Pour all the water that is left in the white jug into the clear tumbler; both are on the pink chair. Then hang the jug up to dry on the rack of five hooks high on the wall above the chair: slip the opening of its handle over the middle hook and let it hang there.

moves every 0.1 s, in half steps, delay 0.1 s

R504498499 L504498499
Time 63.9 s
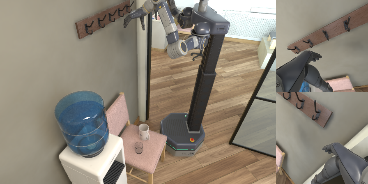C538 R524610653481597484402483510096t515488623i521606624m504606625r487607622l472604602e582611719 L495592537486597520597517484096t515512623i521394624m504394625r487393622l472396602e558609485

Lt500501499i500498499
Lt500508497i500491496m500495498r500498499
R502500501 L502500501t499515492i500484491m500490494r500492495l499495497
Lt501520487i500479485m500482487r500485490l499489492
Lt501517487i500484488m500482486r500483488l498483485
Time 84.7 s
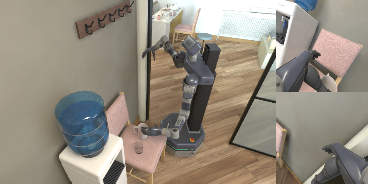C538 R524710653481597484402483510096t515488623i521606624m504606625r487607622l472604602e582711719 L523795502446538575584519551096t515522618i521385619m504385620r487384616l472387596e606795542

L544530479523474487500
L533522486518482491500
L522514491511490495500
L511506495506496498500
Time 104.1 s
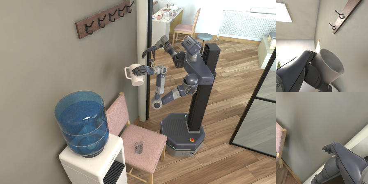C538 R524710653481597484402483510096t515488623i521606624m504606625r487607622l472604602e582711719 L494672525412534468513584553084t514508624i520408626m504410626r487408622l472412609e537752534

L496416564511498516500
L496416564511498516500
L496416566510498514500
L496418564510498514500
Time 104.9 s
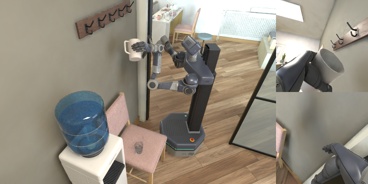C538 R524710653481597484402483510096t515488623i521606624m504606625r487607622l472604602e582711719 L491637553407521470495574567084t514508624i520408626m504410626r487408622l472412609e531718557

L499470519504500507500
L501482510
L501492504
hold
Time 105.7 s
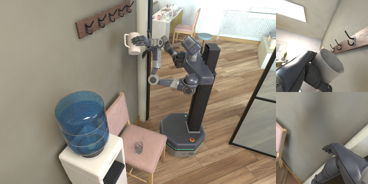C538 R524710653481597484402483510096t515488623i521606624m504606625r487607622l472604602e582711719 L490629559406517470491572569084t514508624i520408626m504410626r487408622l472412609e533712562

L503498495
L505498494502500499500
hold
hold
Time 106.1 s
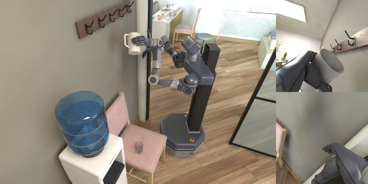C538 R524710653481597484402483510096t515488623i521606624m504606625r487607622l472604602e582711719 L490629559406518470491571569084t514508624i520408626m504410626r487408622l472412609e533712562

hold
R504496499
R504490499e500492500 L503490497e498492492
R501478498e500480500 L503478497e498480492
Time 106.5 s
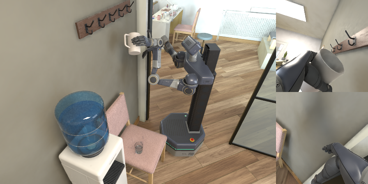C538 R524710653481597484402483510096t515488623i521606624m504606625r487607622l472604602e582711719 L490629559406518470491571570084t514508624i520408626m504410626r487408622l472412609e533712562

R501468498e500470500 L503468497e499470496
R503460497e498462499 L503460497e500462500
R504450499e498456499 L503450497e501454502
R501448498e498454499 L503448497e501454502
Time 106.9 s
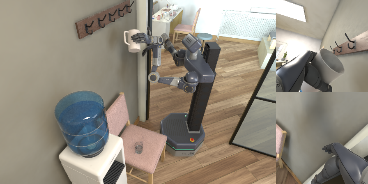C538 R524703653481597484402483510096t515488623i521606624m504606625r487607622l472604602e582704719 L490622559406518470491571570084t514508624i520408626m504410626r487408622l472412609e533705561

R501456498e498458499 L504454499e500458500
R503458497e498460501 L504456499e500460500
R504456499e500458500 L503458497e500460500
R502460499e500462500 L503460497e499464498
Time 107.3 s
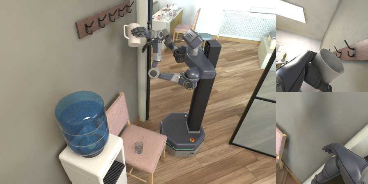C538 R524693653481597484402483510096t515488623i521606624m504606625r487607622l472604602e582694718 L490612559406518470491571570084t514508624i520408626m504410626r487408622l472412609e533694562

R501460498e498462501 L503460497e499464498
R503458497e498460501 L503456497e499460498
R503456497e500458500 L503456497e499460498
R504460499e500462500 L503460497e499464498
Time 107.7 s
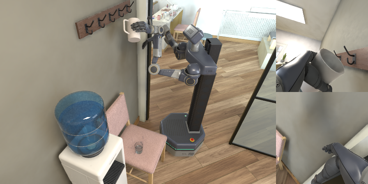C538 R524684653481597484402483509096t515488623i521606624m504606625r487607622l472604602e582685718 L490603559406518470491571570084t514508624i520408626m504410626r487408622l472412609e533685562

R502460499e498462501 L503460497e500464500
R501456498e498458501 L503456497e500460500
R503454497e498456501 L503456497e499458498
R503454497e500456500 L503454497e499458498
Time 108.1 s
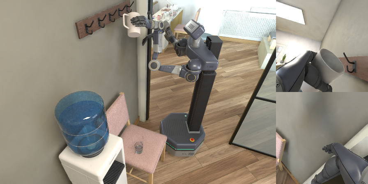C538 R524675653481597484402483510096t515488623i521606624m504606625r487607622l472604602e582676718 L490594559406518470491571570084t514508624i520408626m504410626r487408622l472412609e533676562

R503456497e500458500 L503454497e500458500
R503458497e498460501 L503456497e500460500
R501460498e498462501 L503460497e499464498
R501466498e501468502 L503468497e497470497
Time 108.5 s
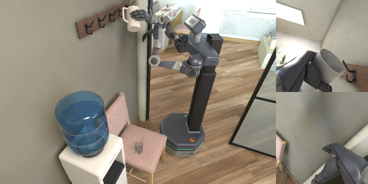C538 R524664653481597484402483510096t515488623i521606624m504606625r487607622l472604602e582664718 L490583559406518470491571570084t514508624i520408626m504410626r487408622l472412609e533664562

R504476499e502476501 L503478497e497480497
L503488497
hold
hold
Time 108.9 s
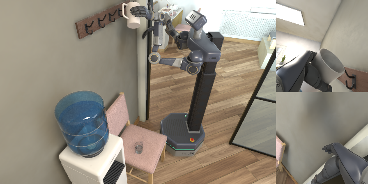C538 R524660653481597484402483510096t515488623i521606624m504606625r487607622l472604602e582661719 L490579559406518470491571570084t514508624i520408626m504410626r487408622l472412609e533662561

hold
hold
L500498500
L492500502
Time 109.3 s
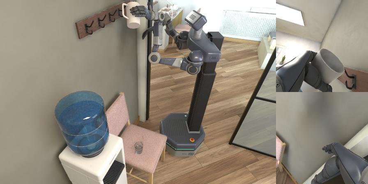C538 R524660653481597484402483510096t515488623i521606624m504606625r487607622l472604602e582661719 L490579559406518470491571570084t514508624i520408626m504410626r487408622l472412609e533661562

L481502506
R501498498 L470502511501500502500
L462504513
L460508514502500501500
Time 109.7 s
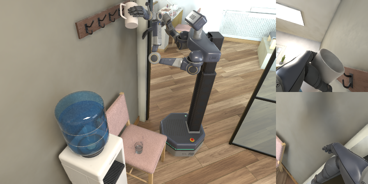C538 R524660653481597484402483510096t515488623i521606624m504606625r487607622l472604602e582661719 L484580561406517470491571570084t514508624i520408626m504410626r487408622l472412609e533662562

L464510513502502501500
L470512511502502501500
L477516507505502503500
L483520505505504503500
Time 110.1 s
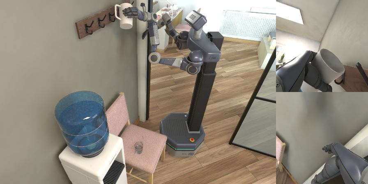C538 R524660653481597484402483510096t515488623i521606624m504606625r487607622l472604602e582661719 L477582564406517471491570571084t514508624i520408626m504410626r487408622l472412609e533663563

L485522504505504503500
L486522502507504502500
L488520501507504502500
L490518503505502503500
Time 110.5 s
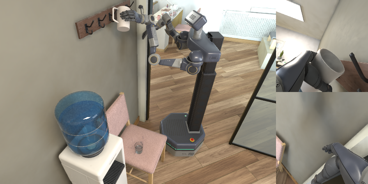C538 R524660653481597484402483510096t515488623i521606624m504606625r487607622l472604602e582661719 L472588566405517475492566575084t514508624i520408626m504410626r487408622l472412609e533667564

L495518504505502503500
L497518503505502503500
L496516501505502503500
L496516501505502503500
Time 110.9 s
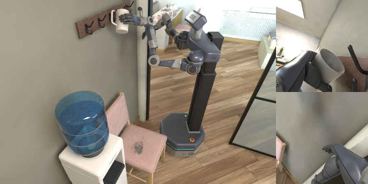C538 R524660653481597484402483510096t515488623i521606624m504606625r487607622l472604602e582661719 L470593568404516477492563577084t514508624i520408626m504410626r487408622l472412609e533670564

L498514501505502503500
L498512501505502503500
L500508500502502501500
L502504499
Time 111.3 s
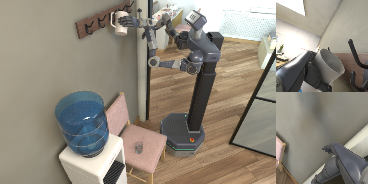C538 R524660653481597484402483510096t515488623i521606624m504606625r487607622l472604602e582661719 L468596568403515479492560579084t514508624i520408626m504410626r487408622l472412609e533672564

hold
hold
Lt499475503i500511501m501516498r500502500l500503501
Lt499492502i500504501m500506500r500501500l500501500
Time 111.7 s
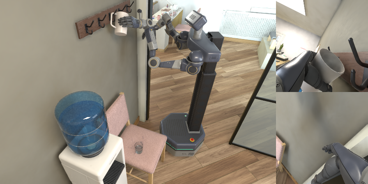C538 R524660653481597484402483510096t515488623i521606624m504606625r487607622l472604602e582661719 L468596569403514479492560580084t515508624i520408626m504410626r488408622l472412609e533673564

Lt500501500i500499500m500499500r500499500l500499500
Lt499502500i500499500m500498500r500498500l501500500
Lt499502500i500498500m500497500r500496500l500496499
Lt499501500i500498501m500497500r500496500l500495499
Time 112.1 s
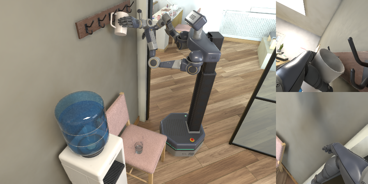C538 R524660653481597484402483510096t515488623i521606624m504606625r487607622l472604602e582661719 L468596569403515479492560580091t515513623i520404625m504408626r488407622l472411608e533673564

Lt500506496i501490498m500482497r500488499l499486494
Lt500513491i501482492m500476492r500478493l499477486
Lt500515488i501482491m500482493r500482493
Lt501513490i501487493m500491495l500489492
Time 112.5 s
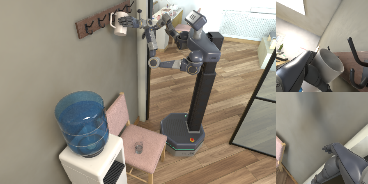C538 R524660653481597484402483510096t515488623i521606624m504606625r487607622l472604602e582661719 L468596569403515479492560579096t515525616i521388621m504387621r487388618l472391599e533673564

Lt500504497i500496498m500497498r500496497l500497497
Lt500497503i500501500
Lt500494505
Lt500494504r500499500
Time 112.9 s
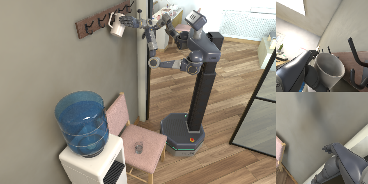C538 R524660653481597484402483510096t515488623i521606624m504606625r487607622l472604602e582661719 L468596569403515479492560579096t515530613i521382617m504382618r487382614l472387596e533673564

Lt500496503
hold
hold
L508498498
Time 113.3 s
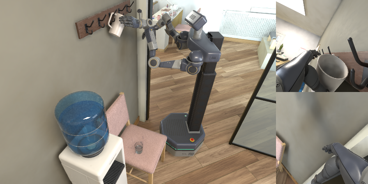C538 R524660653481597484402483510096t515488623i521606624m504606625r487607622l472604602e582661719 L468596569403515479492560579096t515525616i521382617m504382618r487381614l472387596e533673564

L512498499
L519498501
L523496501
L532494503
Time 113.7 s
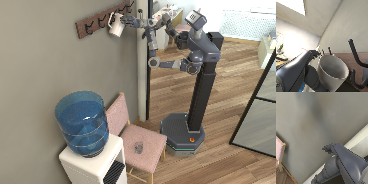C538 R524660653481597484402483510096t515488623i521606624m504606625r487607622l472604602e582661719 L470596569403515479492560579096t515525616i521382617m504382618r487381614l472387596e533673564

L541492505
L545492505
L549492504
L558494500
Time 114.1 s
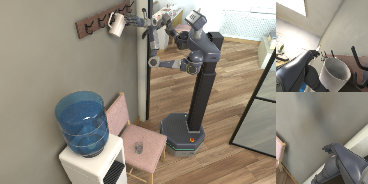C538 R524660653481597484402483510096t515488623i521606624m504606625r487607622l472604602e582661719 L479595571403515479492560579096t515525616i521382617m504382618r487381614l472387596e534673567

L565494495
L571492492e501494504
L572492489e501492504
L564494490e501492504
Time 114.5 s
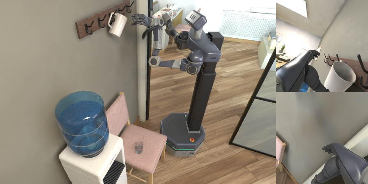C538 R524660653481597484402483510096t515488623i521606624m504606625r487607622l472604602e582661719 L493593570403514479492560579096t515525616i521382617m504382618r487381614l472387596e534672568

L552496491
L538496493
L524498495502500499500e507500517
L513498494
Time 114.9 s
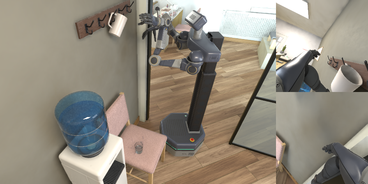C538 R524660653481597484402483510096t515488623i521606624m504606625r487607622l472604602e582661719 L503592569403515479492560580096t515525616i521382617m504382618r487381614l472387596e535671570

hold
hold
L501500498
hold
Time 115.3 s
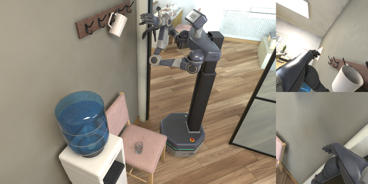C538 R524660653481597484402483510096t515488623i521606624m504606625r487607622l472604602e582661719 L504593569403515480492560580096t515525616i521382617m504382618r487381614l472387596e535672570

hold
hold
L503498497
hold
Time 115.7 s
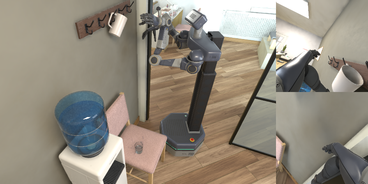C538 R524660653481597484402483510096t515488623i521606624m504606625r487607622l472604602e582661719 L504593569403515480492560580096t515525616i521382617m504382618r487381614l472387596e535672571

hold
hold
hold
hold
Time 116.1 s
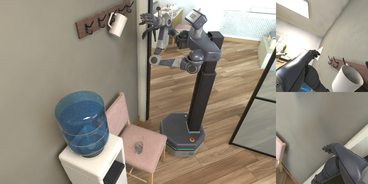C538 R524660653481597484402483510096t515488623i521606624m504606625r487607622l472604602e582661719 L504593569403515480492560580096t515525616i521382617m504382618r487381614l472387596e535671571

hold
hold
hold
hold
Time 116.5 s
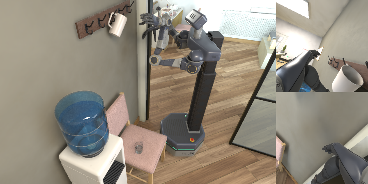C538 R524660653481597484402483510096t515488623i521606624m504606625r487607622l472604602e582661719 L504593569403515480492560580096t515525616i521382617m504382618r487381614l472387596e535671571

done
